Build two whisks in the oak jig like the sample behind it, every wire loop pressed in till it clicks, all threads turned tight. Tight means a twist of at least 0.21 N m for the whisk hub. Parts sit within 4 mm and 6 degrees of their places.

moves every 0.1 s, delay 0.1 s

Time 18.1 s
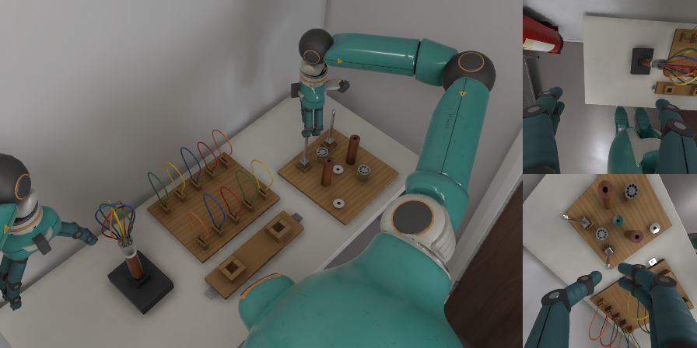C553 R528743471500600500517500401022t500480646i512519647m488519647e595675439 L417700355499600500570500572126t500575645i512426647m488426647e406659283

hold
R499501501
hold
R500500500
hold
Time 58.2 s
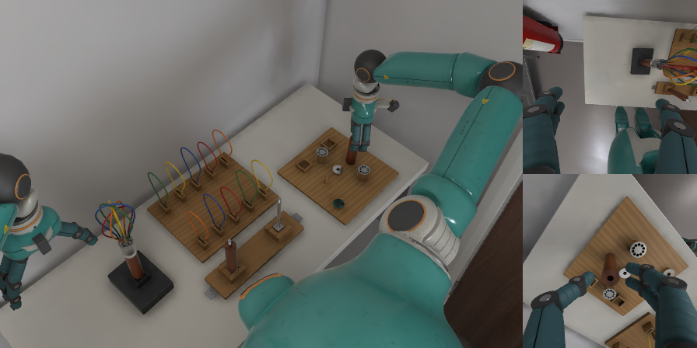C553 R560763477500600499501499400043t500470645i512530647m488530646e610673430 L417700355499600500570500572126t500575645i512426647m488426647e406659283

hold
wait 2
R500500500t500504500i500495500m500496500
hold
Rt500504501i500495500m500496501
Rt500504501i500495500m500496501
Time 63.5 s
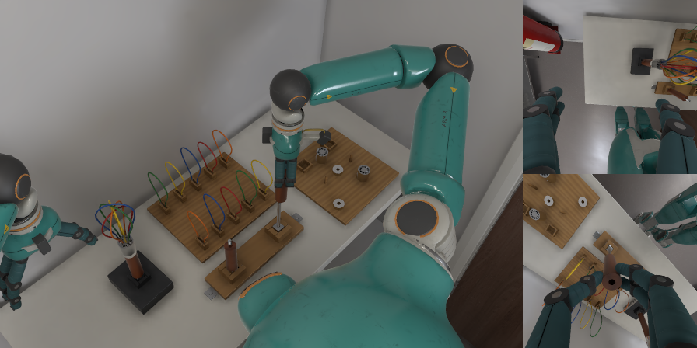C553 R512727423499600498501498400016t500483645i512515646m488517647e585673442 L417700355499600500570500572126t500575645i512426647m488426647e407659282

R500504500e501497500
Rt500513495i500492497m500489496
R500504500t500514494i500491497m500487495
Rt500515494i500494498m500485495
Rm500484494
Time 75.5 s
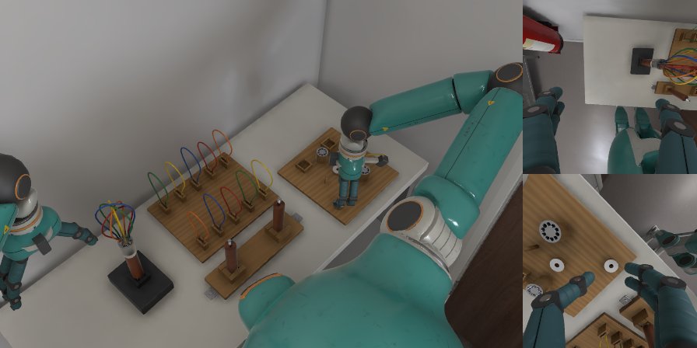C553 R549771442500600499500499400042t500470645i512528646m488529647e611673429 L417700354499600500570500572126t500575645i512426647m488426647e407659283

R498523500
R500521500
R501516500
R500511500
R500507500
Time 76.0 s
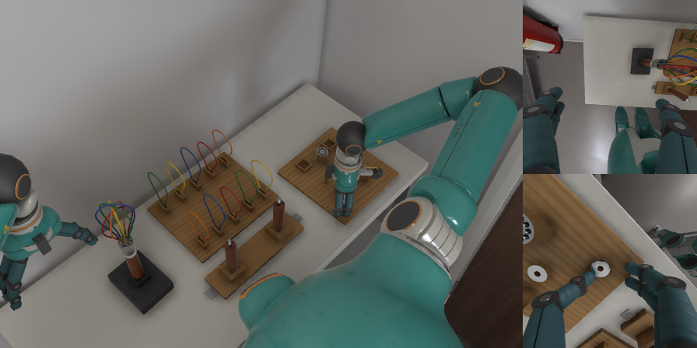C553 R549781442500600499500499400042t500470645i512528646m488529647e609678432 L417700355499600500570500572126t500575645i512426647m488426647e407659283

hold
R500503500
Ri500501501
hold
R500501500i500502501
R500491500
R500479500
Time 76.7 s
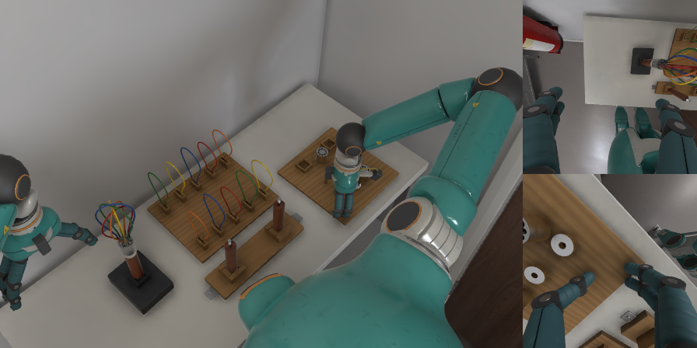C553 R549781442500600499500499400042t500470645i512528647m488529647e609678432 L416700355500600500570500572126t500575645i512426647m488426647e406659283

R500472501
R501473500i500499500
R500480500
R500489500
R500495500
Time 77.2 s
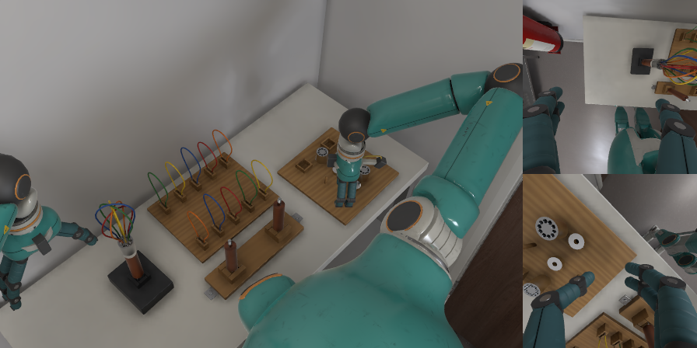C553 R549769442500600500500500400042t500470645i512529647m488529647e612672428 L417700354499600500570500572126t500575645i512426647m488426647e407659283

R500498500
hold
R500500500
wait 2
R506500507500495500500
R512500514500489500500
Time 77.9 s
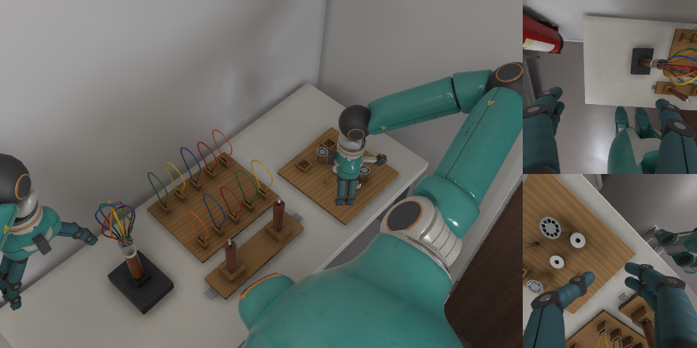C553 R549768442500600499501499400042t500470645i512529647m488529647e613671428 L417700355499600500570500572126t500575645i512426647m488426647e407659283

R516500519500485500500
R517501522501483500500
R518502523501482500500
R517505521500483499500
R512516515500488500500
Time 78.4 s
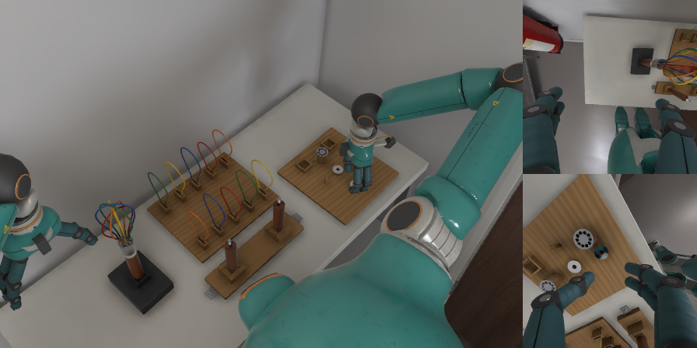C553 R558768453500600500530500405042t500470645i512529647m488529647e614669425 L417700355499600500570500572126t500575645i512426647m488426647e407659283

R506527508500493500500
R502527503
R500521501
R500514500
R500510499
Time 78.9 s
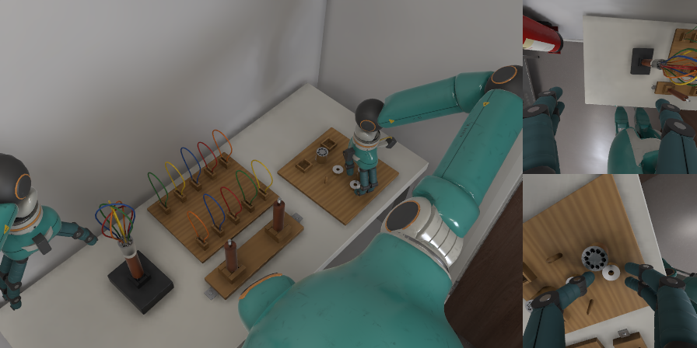C553 R561781456500600499539499408042t500470645i512529647m488529647e612675429 L417700355499600500570500572126t500575645i512426647m488426647e407659283

R500505500
Ri500501500
hold
R500503500
Rt500503500i500497500m500496500
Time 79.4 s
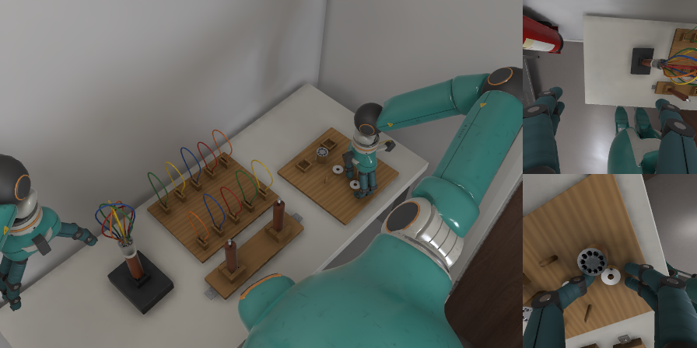C553 R561781456500600499539499408042t500470645i512528646m488529646e612676430 L416700354499600500570500572126t500575645i512426647m488426647e407659283

Rt500504500i500496500m500495500
R500503500t500504500
Rt500504500i500496500m500495500
Rt500504500i500496500
Rt500504500i500496500
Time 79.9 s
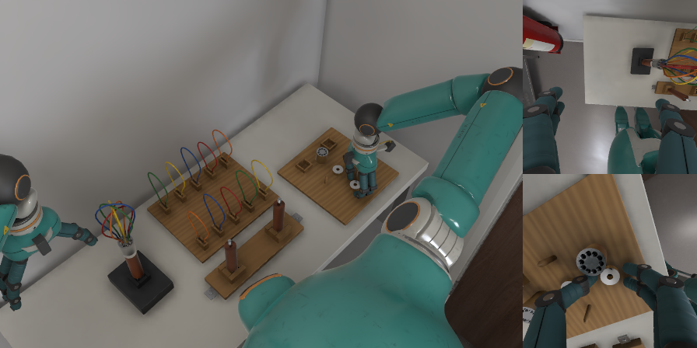C553 R561781456500600499539499408033t500475645i512524646m488525646e612675430 L417700354499600500570500572126t500575645i512426647m488426647e407659283

Rt500504500i500496500m500496500
Rt500504500m500496500
Rt500504500i500496500m500496500
Rt500504500m500496500
Rt500504500i500496500m500496500
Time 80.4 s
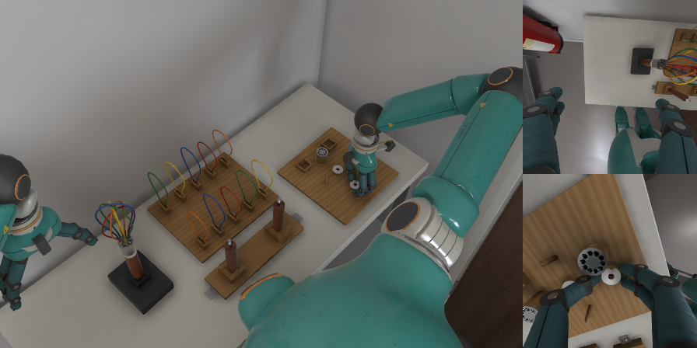C553 R561781456500600500538500408025t500479645i512521646m488522646e612675430 L417700354499600500570500572126t500575645i512426647m488426647e407659283

Rt500504500m500496500
Rt500505500i500496500m500496500
Rt500501500m500496500
Ri500501500m500500501
Rt500505498i500499499m500498499
Rt500509497i500497499m500496499
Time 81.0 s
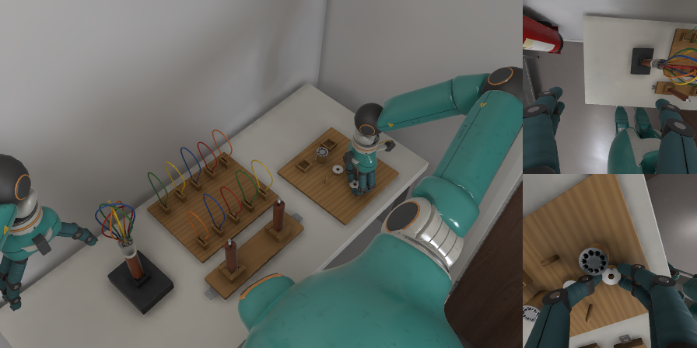C553 R561781456500600500538500408021t500480646i512518646m488519646e612675429 L417700354499600500570500572126t500575645i512426647m488426647e407659283

Rt500510496i500495498m500495498
R501502499t500508497
R501497499i500495499
R500489499m500494499
R497475498t500506498i500496499m500495499
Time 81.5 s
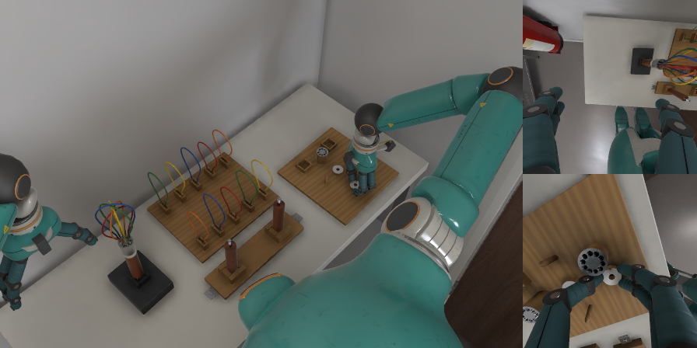C553 R561780456500600499538499408019t500483645i512518646m488519646e612674429 L417700355499600500570500572126t500575645i512426647m488426647e407659283

R494464495t500504499i500497499m500496499
R482464486
R471470477
R464474473
R463475472
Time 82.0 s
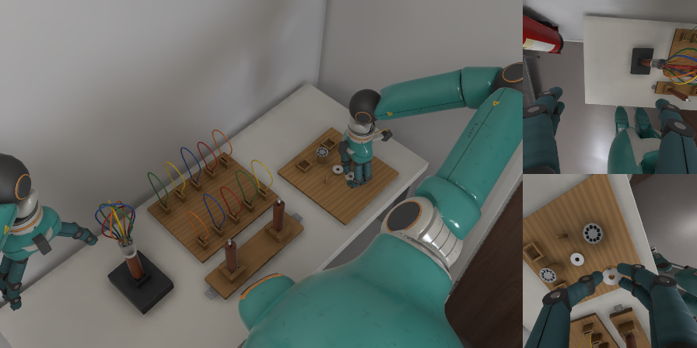C553 R551764449500600500538500408020t500482645i512518646m488519646e613670427 L417700354499600500570500572126t500575645i512426647m488426647e407659283

R463475471
R464475471t500505498
R463475472
R463476472
R463477471e467509520
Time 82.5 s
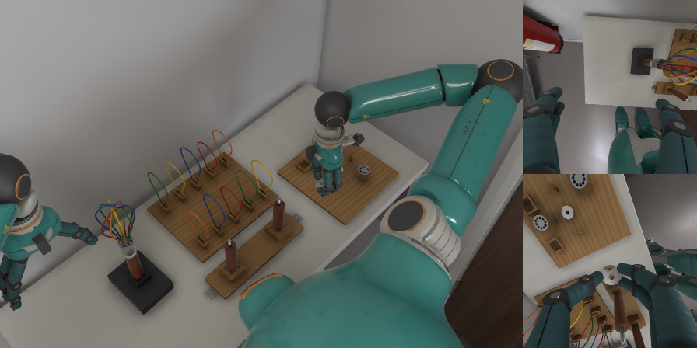C553 R531750434500600500539500408019t500482645i512518646m488519646e602676436 L417700354499600500570500572126t500575645i512426647m488426647e407659283

R462479471e460510521
R460485470e453512521
R460495468499500500500
R458494469t500505499m500495499
R458499468
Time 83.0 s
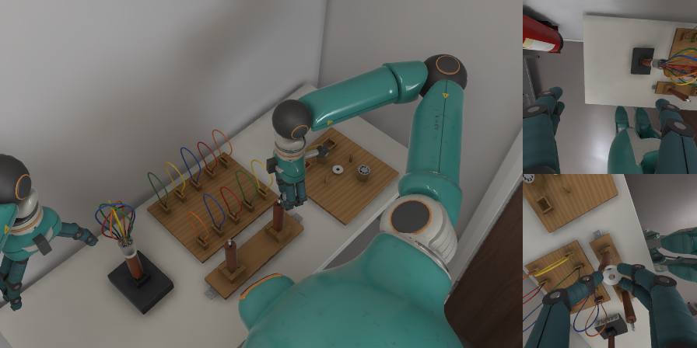C553 R510741417500600500539500408019t500482645i512518646m488519646e576682446 L416699355499600500570500572126t500575645i512426647m488426647e407659283

R458499467
R458499467
R460499469
R463499472499500501500e450501491
R469501476
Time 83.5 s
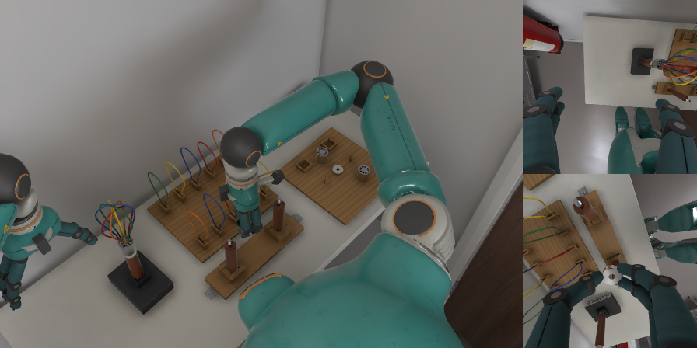C553 R487741400501600500539500408019t500482645i512518646m488519646e544687445 L416700355499600500570500572126t500575645i512426647m488426647e407659283

R477503482
R487505490
R495507496
R499505499
R500502500
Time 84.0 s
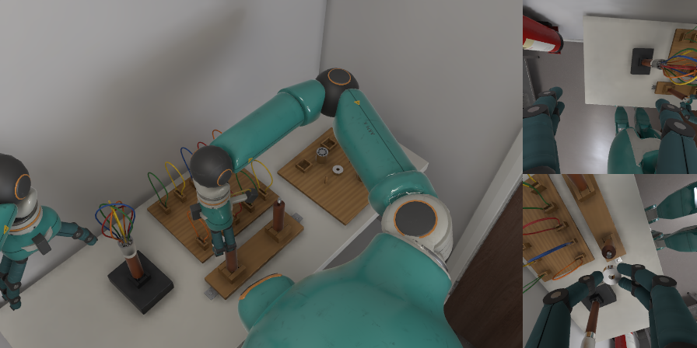C553 R479743393500600500539500408019t500482645i512518646m488519646e536688442 L417700355499600500570500572126t500575645i512426647m488426647e406659283

hold
hold
hold
R505500502
R509500505
R510500506
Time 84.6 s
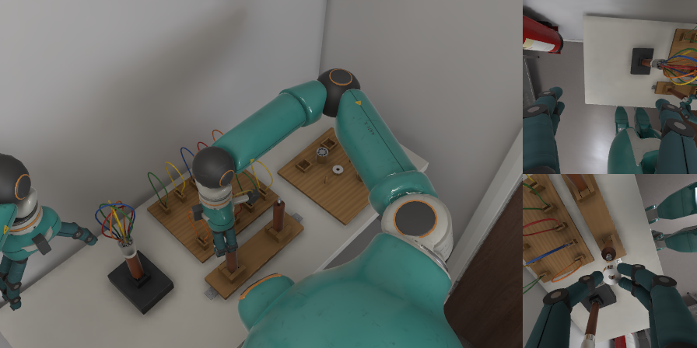C553 R481744394500600499539500408019t500482645i512518646m488519646e538688443 L416700355499600500570500572126t500575645i512426647m488426647e406659283

R509500506
R508500505
R507501504
R504502502
R501503501
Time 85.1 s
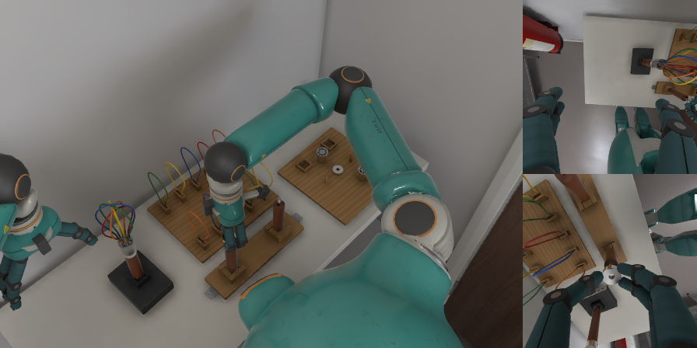C553 R485744397500600499539500408019t500482645i512518646m488519646e543688444 L417700355499600500570500572126t500575645i512426647m488426647e406659283

R500503501
R500503500
R500503500
R500503500
hold
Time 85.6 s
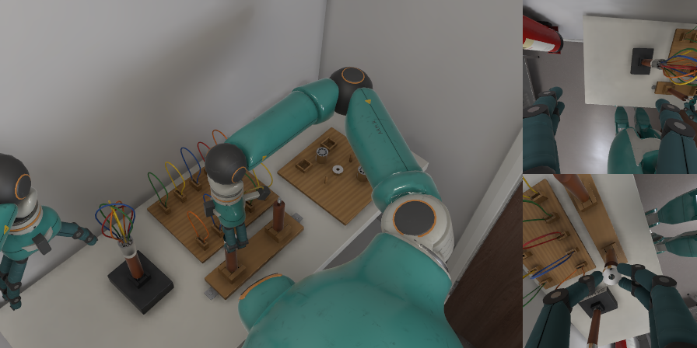C553 R485745397500600499539500408019t500482645i512518646m488519646e543689444 L417700354499600500570500572126t500575645i512426647m488426647e406659283

R500502500t500506498i500496499m500494498
Rt500507498
Rt500508497i500495499m500493498
hold
hold
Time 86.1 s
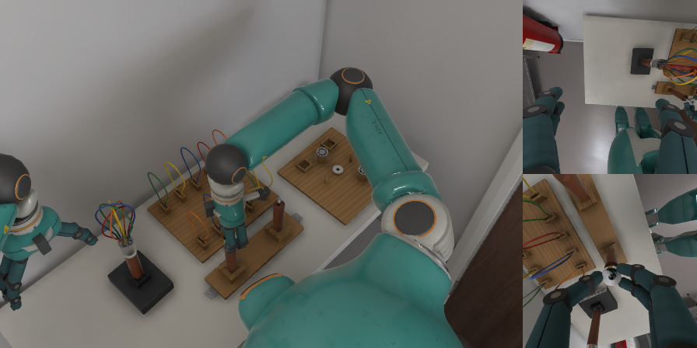C553 R485745397500600499539499408019t500482645i512517646m488519646e543689444 L417700355499600500570500572126t500575645i512426647m488426647e406659283

R500498501
R500495501
R499497501t500506498i500496499m500494498
R499501500t500504498i500497499m500495498
R500503500
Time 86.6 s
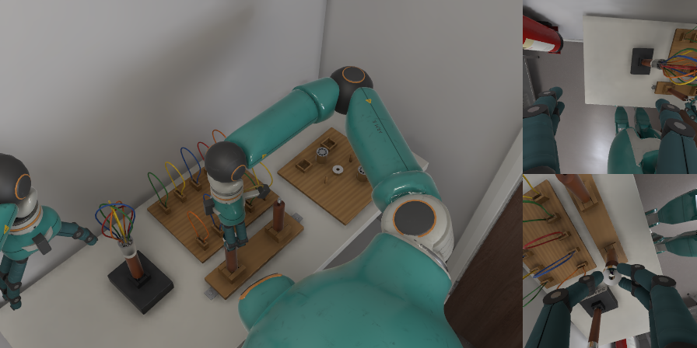C553 R484745397500600499539500408019t500482645i512518646m488519646e543689444 L417700355499600500570500572126t500575645i512426647m488426647e406659283

R500503500
R500503500t500505499
R500503500
hold
Rt500507498
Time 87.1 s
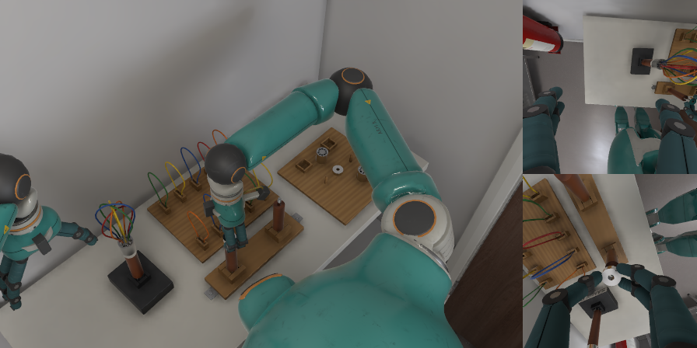C553 R484746397500600499539500408019t500481645i512517646m488518646e543689444 L417700354499600500570500572126t500575645i512426647m488426647e406659283

Rt500508497i500497499
Ri500496499m500494498
hold
hold
R500499500
R500496500
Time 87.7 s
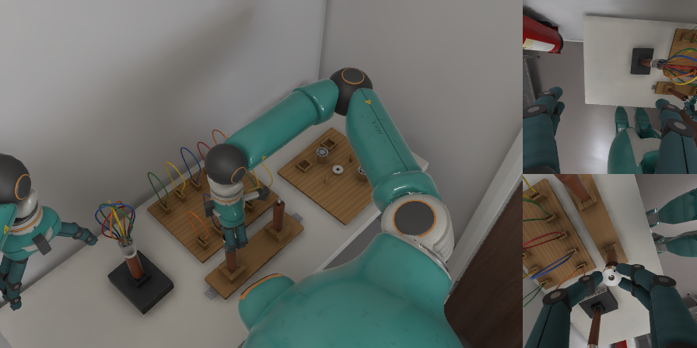C553 R484746397500600499539499408019t500482645i512517646m488519645e543689444 L417700355499600500570500572126t500575645i512426647m488426647e406659283

R501496499t500506498i500497499m500495499
R501497498
R501500498
R500502499t500505499m500495499
R500503500
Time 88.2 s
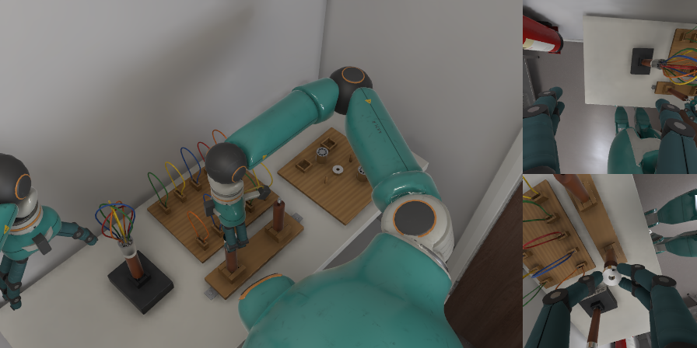C553 R485745397500600499539500408019t500482645i512518646m488519646e543689444 L417700355499600500570500572126t500575645i512426647m488426647e406659283

R500503500
R500503500i500497499
R500503500
hold
hold
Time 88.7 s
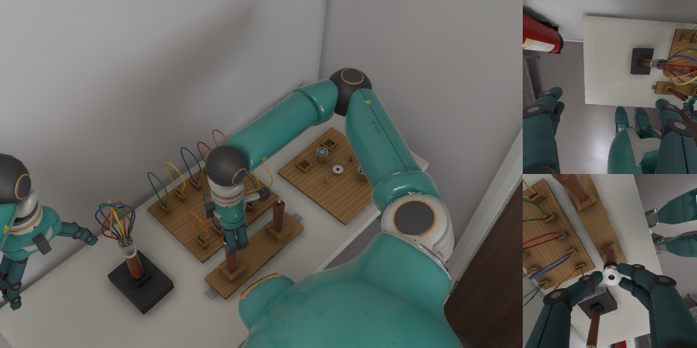C553 R485746397500600499539500408019t500482646i512518646m488519646e543690444 L417700355499600500570500572126t500575645i512426647m488426647e406659283

R500500500
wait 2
R500506500
R500511500
R500511500
R500508500
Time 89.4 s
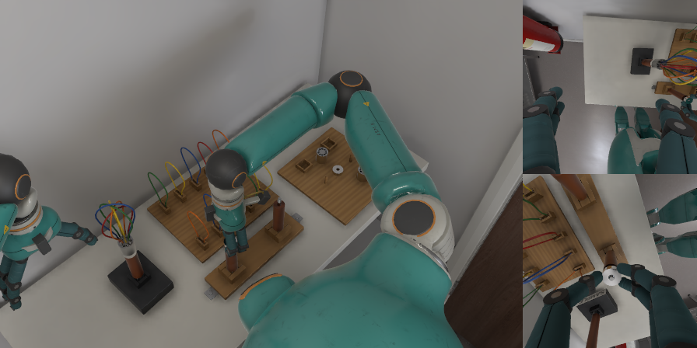C553 R485750397500600499539500408019t500482646i512517646m488519646e543692444 L417700355499600500570500572126t500575645i512426647m488426647e406659283

R500505500
hold
R500500500
hold
Rt500504499i500498500m500496499
Rt500501500i500499500m500499500
Rt500499500i500501500m500501500
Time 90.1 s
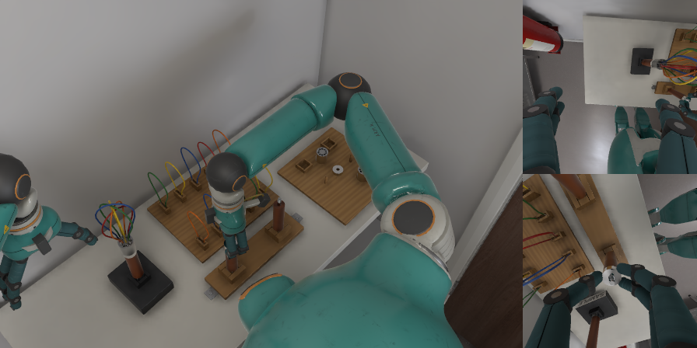C553 R485751397500600499539500408020t500482646i512518646m488519646e543693444 L417700355499600500570500572126t500575645i512426647m488426647e406659283

Rt500498500i500502500m500502500
Rt500497500i500504500m500503500
Rt500496500i500505500m500504500
Rt500490500i500509500m500508500
Rm500506500
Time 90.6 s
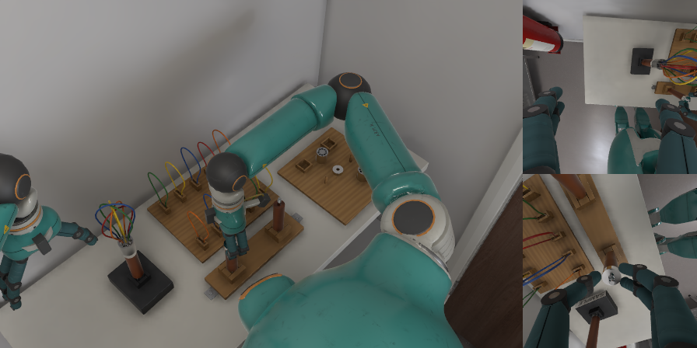C553 R485751397500600499539500408028t500477646i512522646m488523647e543693444 L417700355499600500570500572126t500575645i512426647m488426647e406659283

hold
hold
Rm500501500
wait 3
R500498500
R500488500
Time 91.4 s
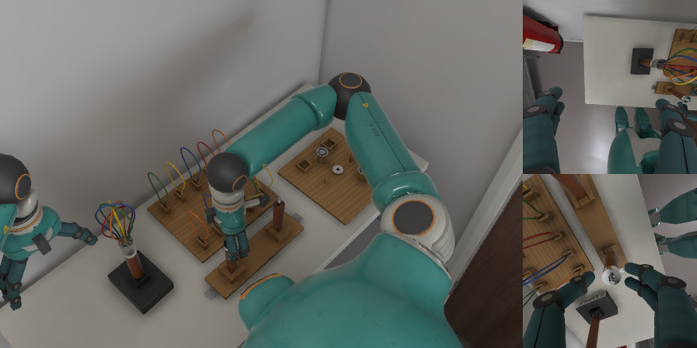C553 R485751397500600499539500408042t500470646i512528646m488529647e543692444 L417700355499600500570500572126t500575645i512426647m488426647e406659283

R502478502
R511478512500501500500
R522483523500503499500
R530491532500504499500
R533498536500504500500
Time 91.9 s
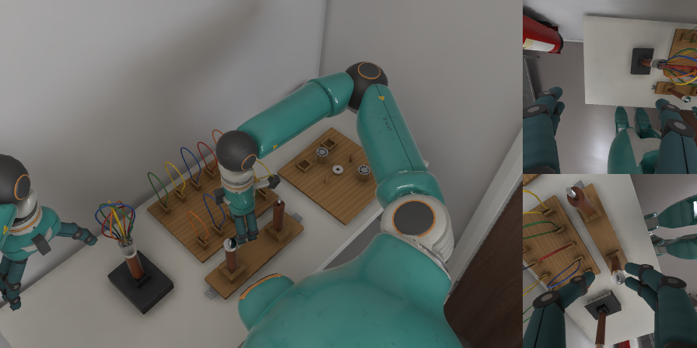C553 R493741405500600499535500406042t500470646i512529646m488529647e555686447 L417700355499600500570500572126t500575645i512426647m488426647e406659283

R535501538500505500500e557490500
R536501538501505500500e555487495
R536500538501504499500
R535501538500504499500
R534502538500505500500
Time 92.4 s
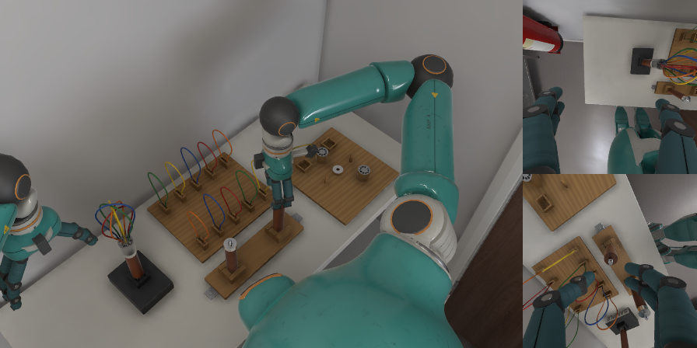C553 R512742426500600499527499404042t500470646i512529646m488529647e585681444 L417700354499600500570500572126t500575645i512426647m488426647e407659283

R534505538500505500500
R533512537500504500500
R531520534500504500500
R531524533501504499500
R530525534501504499500
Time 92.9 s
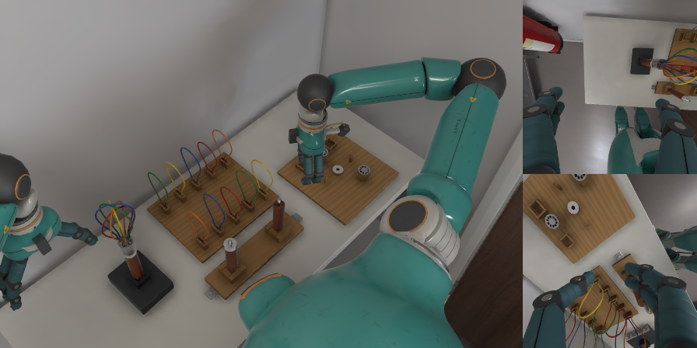C553 R530750445500600499519499402042t500470646i512529646m488529647e602676436 L417700355499600500570500572126t500575645i512426647m488426647e407659283

R530526533500504500500
R529526532500504500500
R529525531501504500500
R527523529501503500500
R522519524501503500500
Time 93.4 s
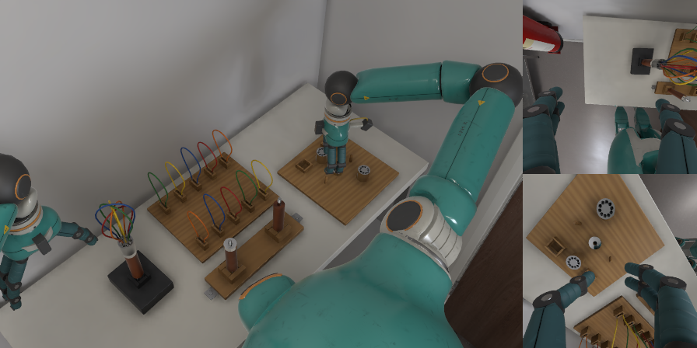C553 R547764464500600499512499401042t500470646i512529646m488529647e608676433 L417700355499600500570500572126t500575645i512426647m488426647e407659283

R516514519
R511509512500501500500
R507506507500501500500
R503503503
hold
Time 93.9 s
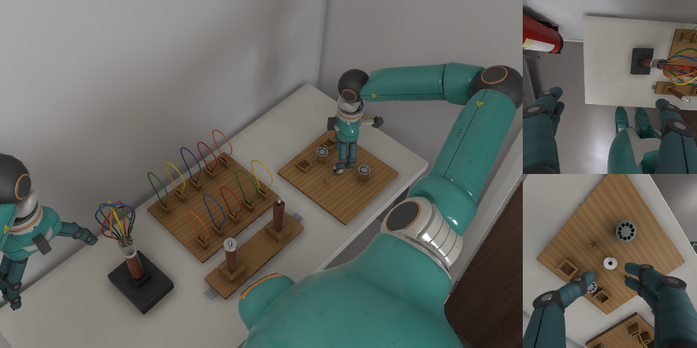C553 R551768469500600499510499400042t500470646i512529646m488529647e608677432 L417700355499600500570500572126t500575645i512426647m488426647e407659283

hold
hold
hold
R499509500
R499518499
R500523499
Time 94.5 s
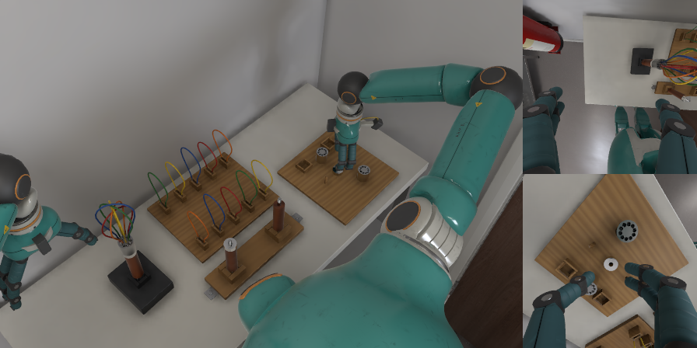C553 R551772468500600500510500400042t500470646i512529646m488529647e607679433 L417700354499600500570500572126t500575645i512426647m488426647e407659283

R500522500
R500519500
R500515500e494503504
R500510500e495501503
R499507500e497502502
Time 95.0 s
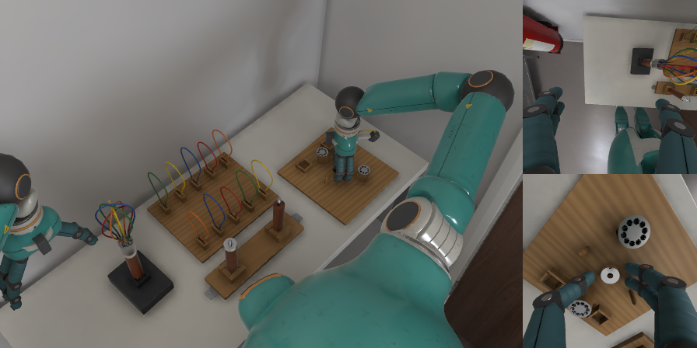C553 R551781468500600500510500400042t500470646i512529646m488529647e605683436 L417700355499600500570500572126t500575645i512426647m488426647e407659283

Re501504500
hold
Ri500501501
hold
Rt500505500i500497501m500496501
Ri500496500m500496500
